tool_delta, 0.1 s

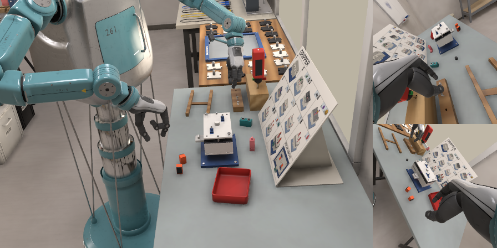R -139 606 980, 0 100 0, 92 0 40, 17, tips 15 24 124, 15 69 125, 7 44 74. L 115 696 1459, -16 99 -2, -22 -2 98, 12, tips 15 -28 124, 15 -65 125, 6 -44 74. Base. Camera 1599, -4 51 86, 100 9 0

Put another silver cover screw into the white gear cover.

R500500500500500500501t500500500i500500500m500500500 L480509520501487499499t500500500i500499501m500500500 B500500500
